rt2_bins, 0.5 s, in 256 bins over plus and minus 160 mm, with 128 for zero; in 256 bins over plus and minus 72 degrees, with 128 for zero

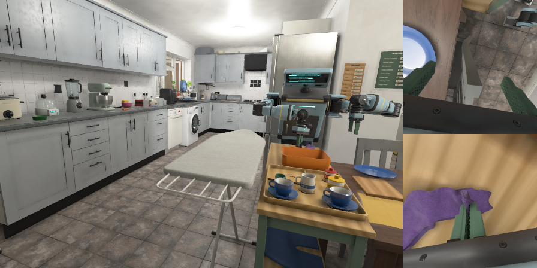R 499 -29 856, 13 -3 -99, 66 -74 11, 4. L 400 298 963, 1 0 -100, -100 0 -1, 110. Base. Camera 2060 -177 1207, -92 -34 -20, -35 94 3

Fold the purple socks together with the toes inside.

0 92 176 139 97 99 172 243 128 128 128 128 128 128 0 128 128 128
